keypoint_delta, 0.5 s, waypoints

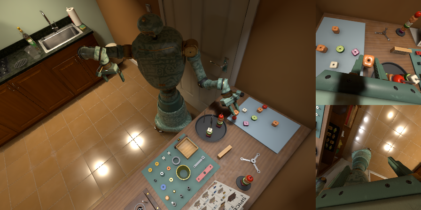R -424 700 756, 0 100 0, -99 0 16, 110. L 344 968 579, 36 70 -61, -86 0 -51, 30. Base. Camera 1980, -15 80 58, 98 19 0

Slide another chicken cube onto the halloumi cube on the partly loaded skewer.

R500500500500500500500500500 L302424388577501544537501571 B500500500
